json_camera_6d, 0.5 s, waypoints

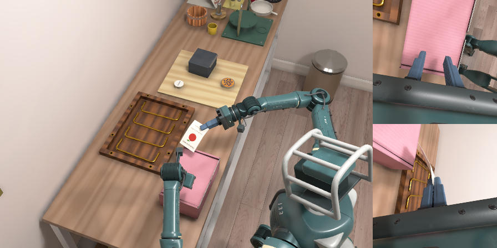R 69 16 1602, -90 42 8, -27 -41 -87, 0. L -13 211 1468, 16 27 95, 93 29 -23, 35. Base. Camera 1436, 0 -63 -77
{"right": {"position": [0.069, 0.016, 1.602], "rotation": [0.334, 0.809, -0.484, -0.269, -0.410, -0.871], "gripper": 0.000}, "left": {"position": [-0.013, 0.211, 1.468], "rotation": [0.335, -0.919, 0.208, 0.929, 0.286, -0.235], "gripper": 0.035}, "base": [0.000, 0.000, 0.000]}

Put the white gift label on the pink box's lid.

{"right": {"position": [0.055, 0.114, 1.537], "rotation": [0.608, 0.699, -0.377, -0.182, -0.340, -0.923], "gripper": 0.000}, "left": {"position": [-0.014, 0.210, 1.468], "rotation": [0.336, -0.919, 0.207, 0.929, 0.286, -0.235], "gripper": 0.035}, "base": [0.000, 0.000, 0.000]}
